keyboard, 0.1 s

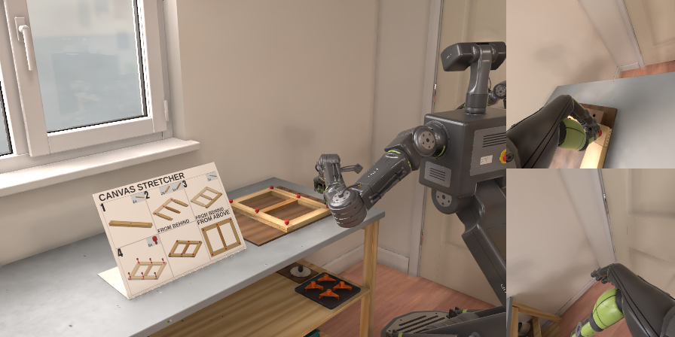R 843 423 2021, -79 61 1, 17 20 96, 96, tips 15 -12 123, 21 106 124, 4 106 125, -13 107 122, -28 104 102. L 266 662 1682, -1 100 9, -5 8 -100, 0, tips 14 -40 124, 23 -46 124, 6 -47 124, -10 -42 60, -21 -40 55. Base. Camera 712, -1 30 95, 100 2 0

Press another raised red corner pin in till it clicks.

L> thumb 0 -1 -1 ring 0 -1 -1 little 0 -1 -1
